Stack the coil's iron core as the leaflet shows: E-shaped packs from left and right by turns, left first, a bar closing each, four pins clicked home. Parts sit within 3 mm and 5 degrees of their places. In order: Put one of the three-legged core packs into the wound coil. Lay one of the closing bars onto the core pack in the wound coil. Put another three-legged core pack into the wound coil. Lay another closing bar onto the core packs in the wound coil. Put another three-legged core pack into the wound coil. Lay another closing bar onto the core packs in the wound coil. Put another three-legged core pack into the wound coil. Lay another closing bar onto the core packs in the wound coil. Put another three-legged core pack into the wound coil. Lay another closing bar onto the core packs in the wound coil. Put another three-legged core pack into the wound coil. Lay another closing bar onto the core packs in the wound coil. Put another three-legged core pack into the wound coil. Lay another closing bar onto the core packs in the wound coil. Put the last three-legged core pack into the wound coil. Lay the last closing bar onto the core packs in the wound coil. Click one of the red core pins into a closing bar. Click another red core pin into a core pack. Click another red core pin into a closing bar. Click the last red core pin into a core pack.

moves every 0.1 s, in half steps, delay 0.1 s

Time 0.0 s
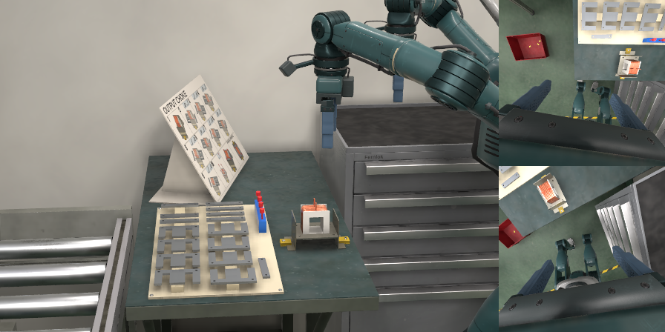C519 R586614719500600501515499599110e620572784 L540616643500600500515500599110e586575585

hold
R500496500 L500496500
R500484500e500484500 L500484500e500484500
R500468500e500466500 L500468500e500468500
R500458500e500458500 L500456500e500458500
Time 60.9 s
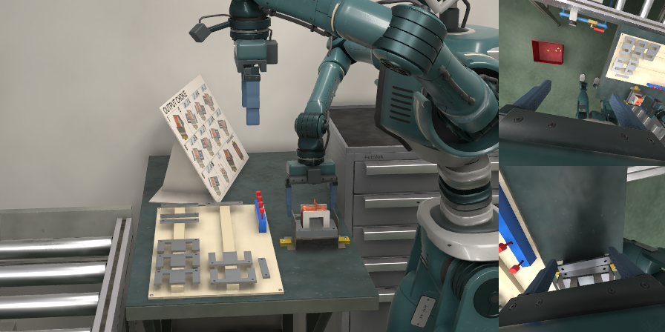C519 R537687717501600492599500513095e562595782 L501588587499600500493500600110e557550540

R496500492
R498500493498502499500
R499500492498506499500
R502500491500508500500
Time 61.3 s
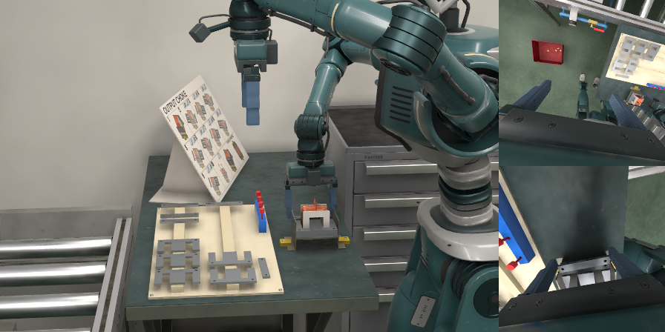C519 R537687715502600492599499512095e560596781 L501588587499600500493500600110e557550540

R502500491499508502500
R502500494
R501500498500502500510
R500500500500500500506
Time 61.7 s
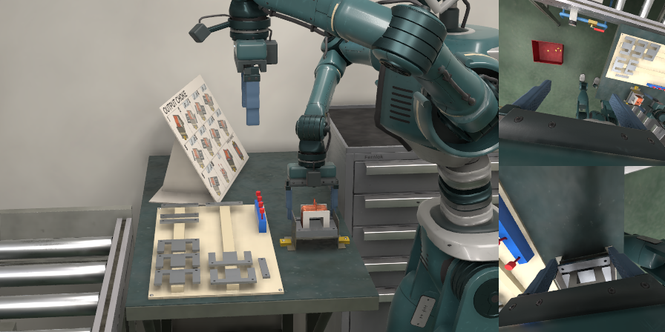C519 R537687714501600491600500507096e560596781 L501588587499600500493500600110e557550540

hold
hold
hold
R501500506503500500500
R500500510
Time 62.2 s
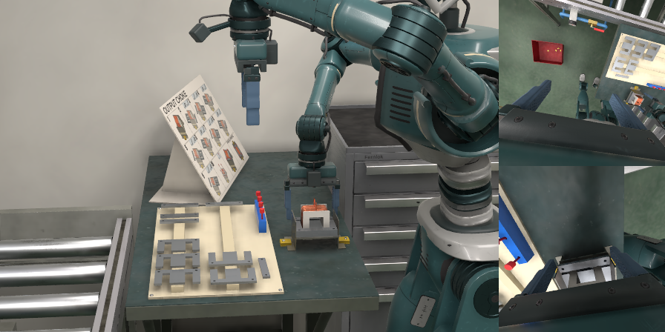C519 R537687714501600492600500507101e560596781 L501588587499600500493500600110e557550540

R500502510
R501504506
hold
R500502500
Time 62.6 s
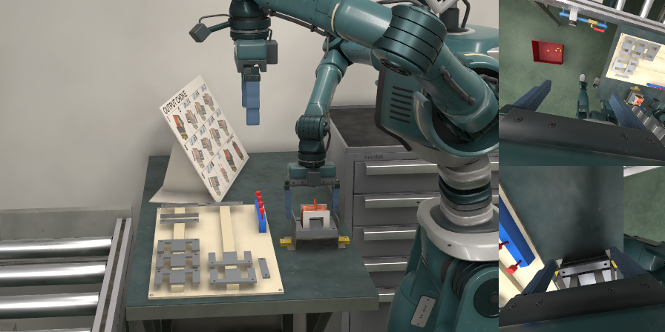C519 R538688716501600492600500507101e561596781 L501588587499600500493500600110e557550540

R498500499500500500490
R500500500
R500500500
hold
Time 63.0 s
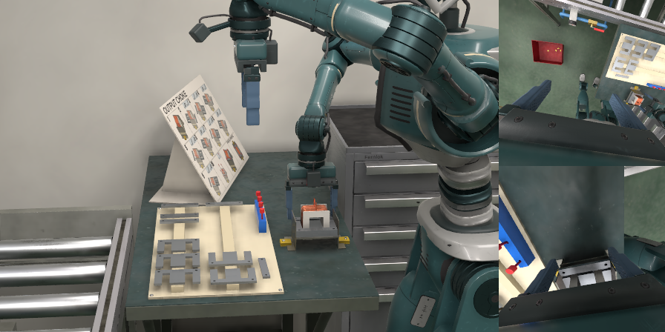C519 R537688716501600493600500507091e561596781 L501588587499600500493500600110e557550540

hold
R499500494
R500500490
R500500490
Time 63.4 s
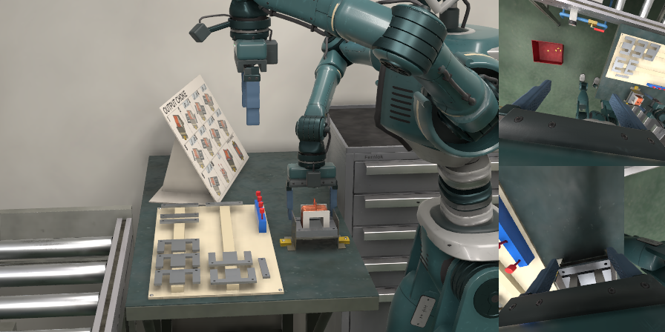C519 R537688715501600492600500507091e559596780 L501588587499600500493500600110e557550540

R501500493
R501500496
hold
hold
hold
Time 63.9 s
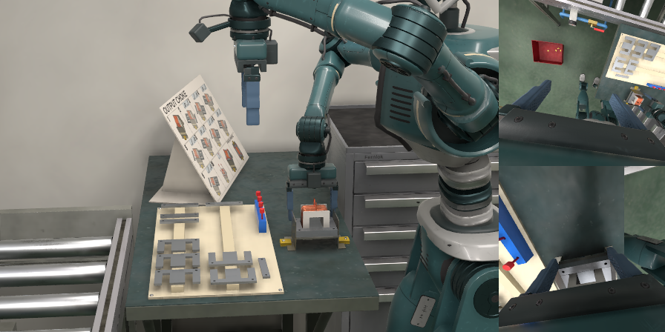C519 R538688714501600493600500507091e558597780 L501588587499600500493500600110e557550540

hold
R492492507
R482482513500500500513
R464472512
R445464507
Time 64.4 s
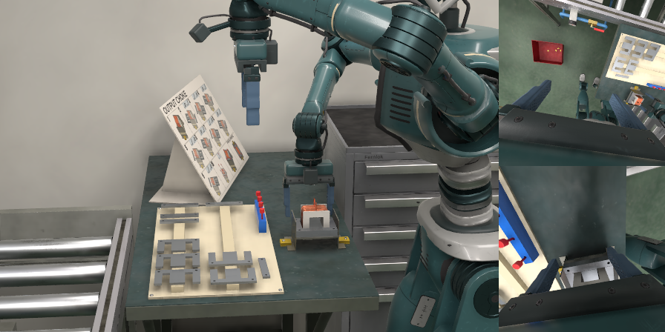C519 R533684716501600493600500507100e560595781 L501588587499600500493500600110e557550540

R426464500
R411468493
R403480486
R399490478
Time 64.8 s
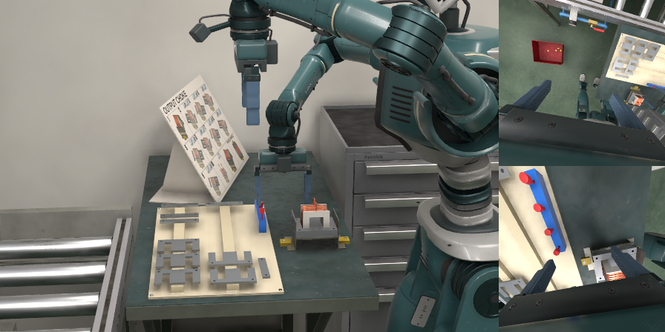C519 R514678714501600493600499507104e551593777 L501588587499600500493500600110e557550540

R402496472
R404498466
R409500457
R409500453
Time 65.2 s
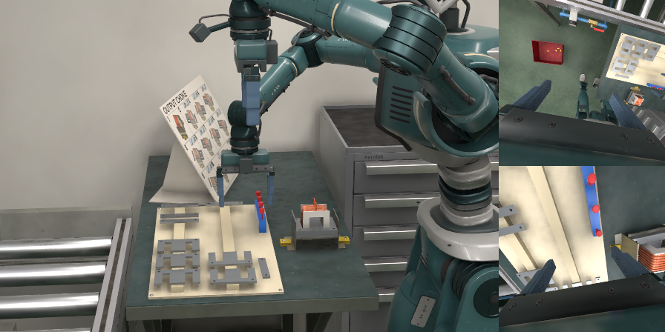C519 R493677707501600493600499508104e536594766 L501588587499600500493500600110e557550540

R409504453500498503500e437504432
R409510457
R409520463
R414528470
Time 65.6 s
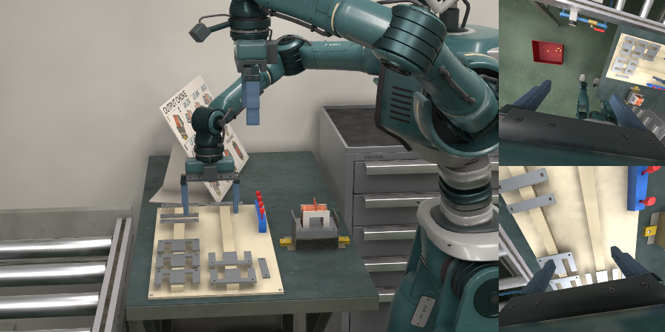C519 R473680697501600493600500508104e523597750 L501588587499600500493500600110e557550540

R427532480
R442530487
R463526491
R483520496
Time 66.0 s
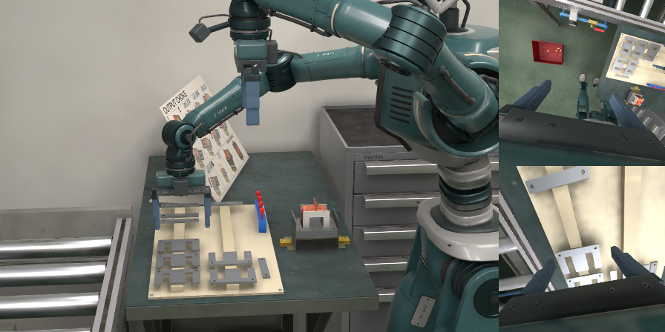C519 R460686693501600493600500509104e517603736 L501588587499600500493500600110e557550540

R492512501
hold
hold
hold
hold
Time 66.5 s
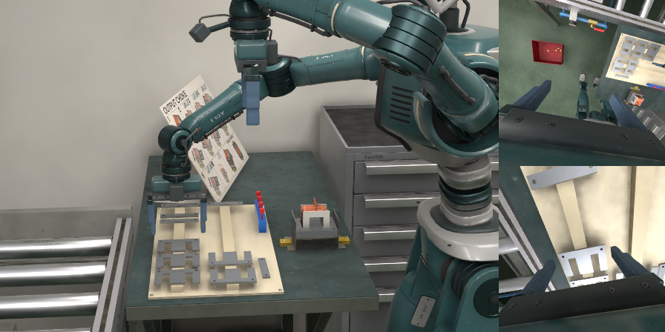C519 R459688693500600493600500508104e517604735 L501588587499600500493500600110e557550540

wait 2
R501514498500502500500
R501526498
R501528498
R500522500
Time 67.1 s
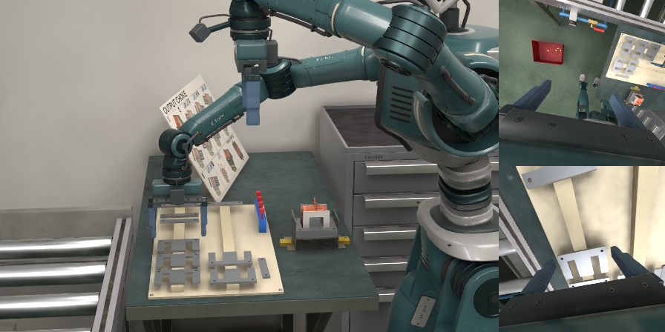C519 R459691693500600493600500507104e517607734 L501588587499600500493500600110e557550540

R499514502
hold
hold
R501500498500500500460
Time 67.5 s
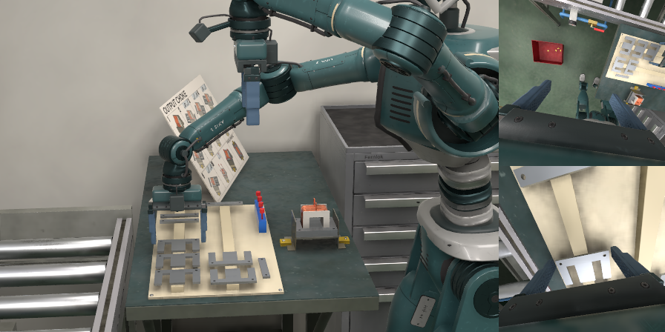C519 R459694693500600493600500508104e517608733 L501588587499600500493500600110e557550540

R501500498500500500460
R500500500500500500460
R500500500500500500490
R500498500500500500490
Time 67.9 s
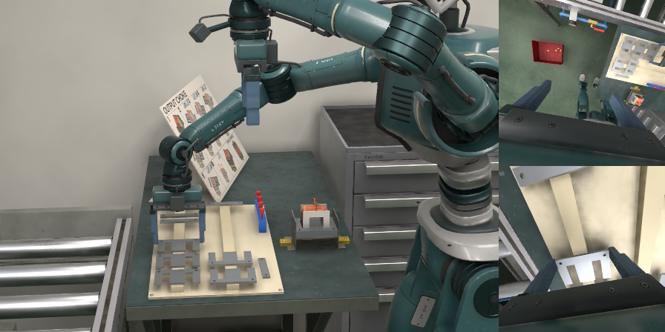C519 R459694693500600493600500508096e517608733 L501588587499600500493500600110e557550540

R503490503500500500490
R509476508
R526464518
R543458529
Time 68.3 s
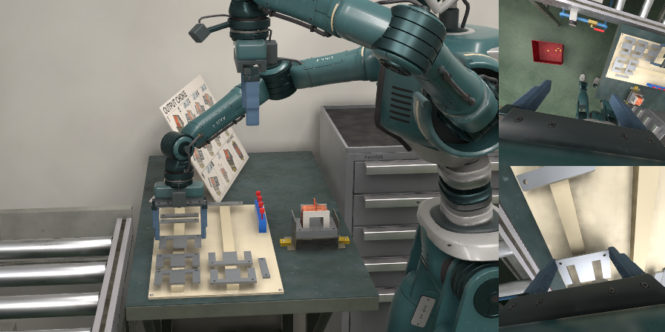C519 R462689695500600493600501508096e518604739 L501589587500600500493500600110e557550540

R562460544
R577464554
R586470556
R587474557e561468580
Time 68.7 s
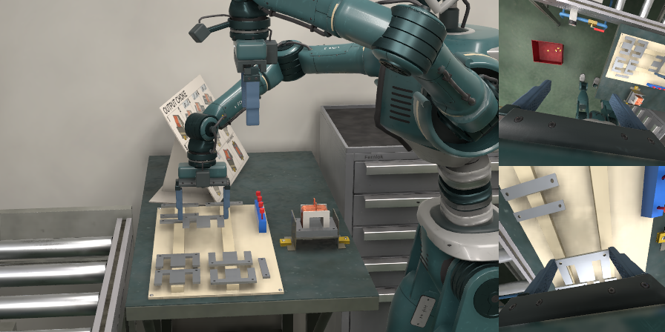C519 R478681706499600493600501507096e528597757 L501588587500600500493500600110e557550540

R590480557500500497500
R593482554
R594486552
R595488551
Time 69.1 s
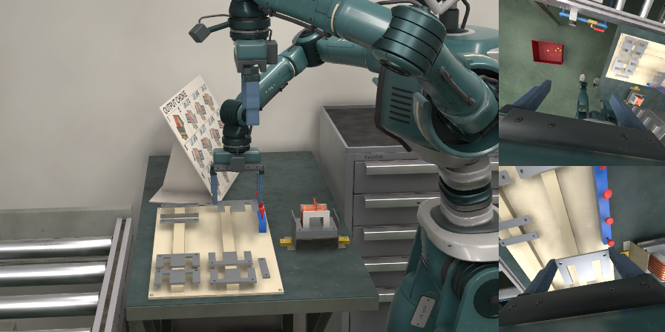C519 R498677718500600493600500507096e545593773 L501588587500600500493500600110e557550540

R599494543
R599504536
R600516529
R597526519
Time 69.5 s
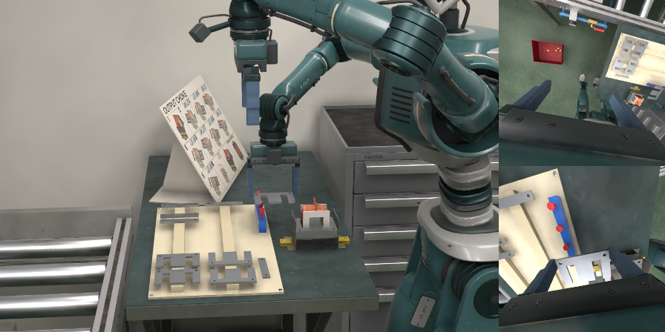C519 R520678726500600493600500507096e565593783 L501588587500600500493500600110e557550540

R583530508
R564530500
R545524495
R526516493
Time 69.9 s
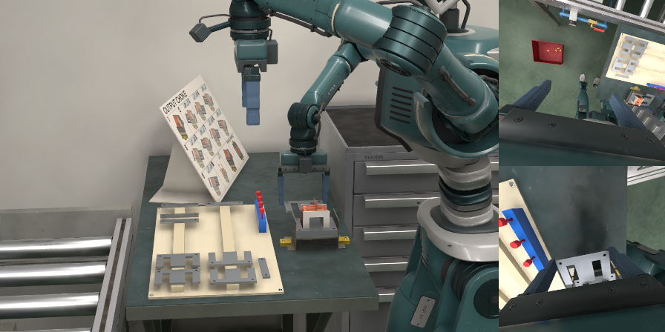C519 R535684727500600493600500507096e573594785 L501588587500600500493500600110e557550540

R512508494
hold
R500498500
hold
hold
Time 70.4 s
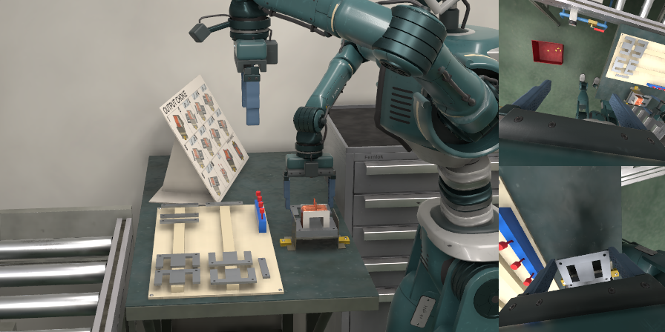C519 R537685726501600493600500507096e573594785 L501588587499600500493500600110e557550540

hold
R501500493
R501502486
R501502480
R502500478499498502500e477498494
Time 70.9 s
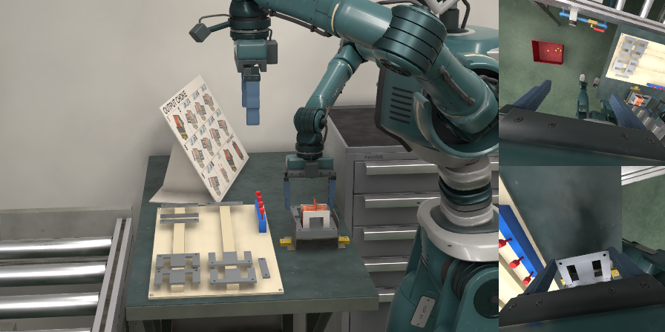C519 R537686724501600493600500507096e570595784 L501588587499600500493500600110e557550540

R502498478e479498494
R502498476500500500500
R503500467
R502500463
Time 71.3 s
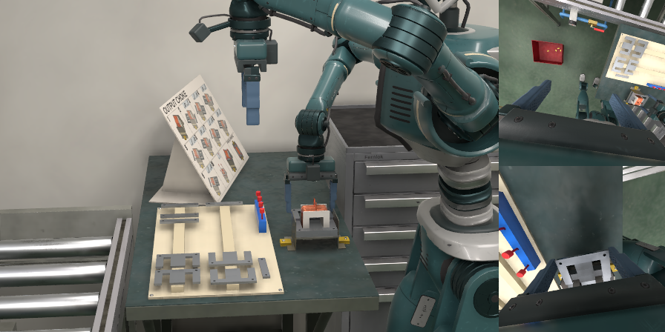C519 R537686719500600493600500508096e564595782 L501588587499600500493500600110e557550540

R501500473
R501500486500500500510
R501500496500500500505
hold
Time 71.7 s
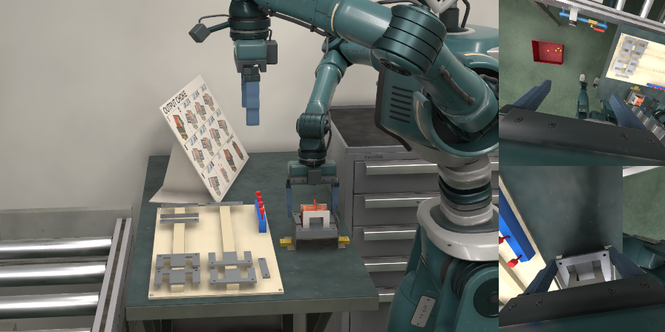C519 R538686714500600493600500508096e560597781 L501588587499600500493500600110e557550540

hold
hold
hold
R499500504
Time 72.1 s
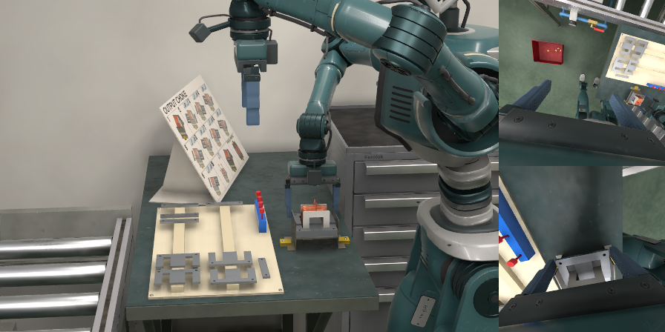C519 R538686714500600493600500508101e560597781 L501588587499600500493500600110e557550540

R498500519
R498500532498502499500
R498504524
R500506510
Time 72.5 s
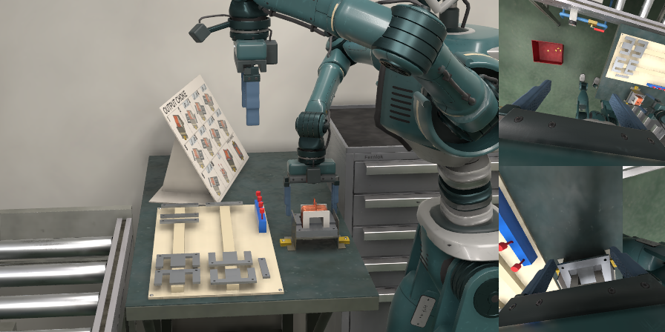C519 R537686718501600492600500507101e565595783 L501588587499600500493500600110e557550540

hold
hold
R500500500502500501490
hold
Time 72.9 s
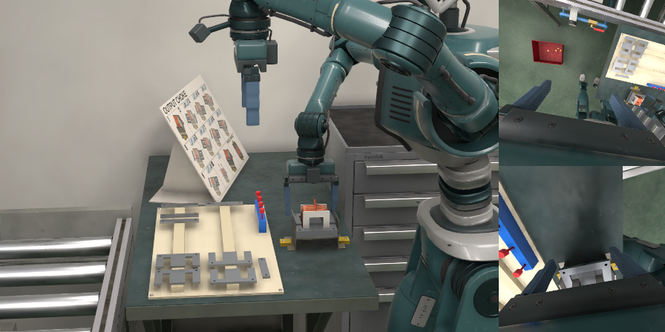C519 R537687719501600492600500507101e565596783 L501588587499600500493500600110e557550540

hold
hold
R500500497
R501500486
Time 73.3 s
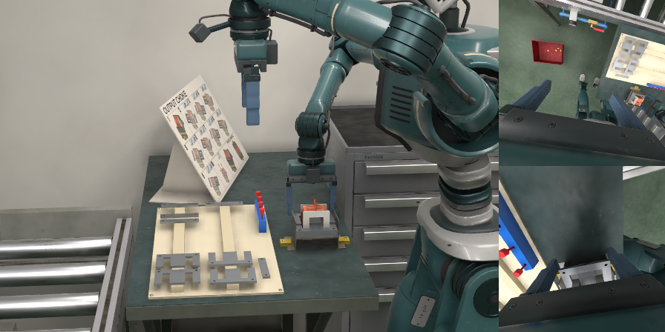C519 R537687718500600493600500507091e565596782 L501588587499600500493500600110e557550540

R502500476
R502500476
R502500481
hold
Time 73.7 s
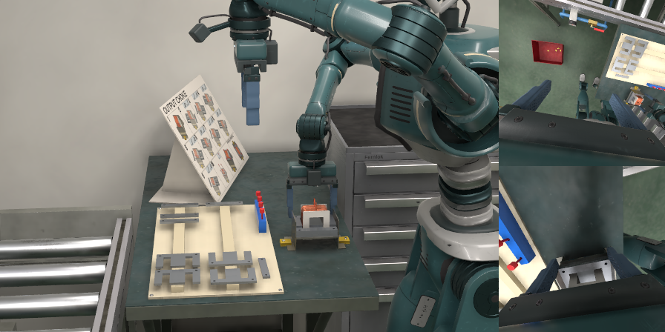C519 R538687714500600493600500507091e560597781 L501588587499600500493500600110e557550540

R500500497
hold
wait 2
R494492511
R486484524498500499513
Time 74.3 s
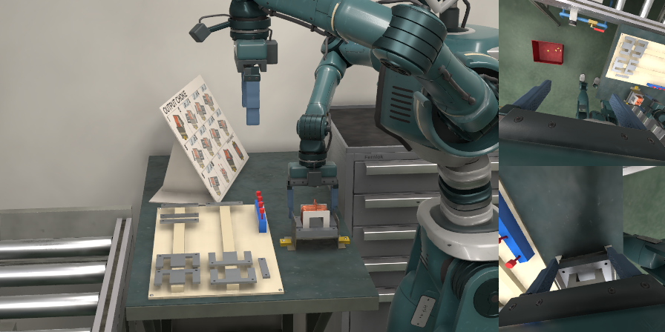C519 R537686714500600493600500507091e561597781 L501588587499600500493500600110e557550540

R472476539501500498500
R452470546504500501500
R430476552506500502500
R414486556507500501500
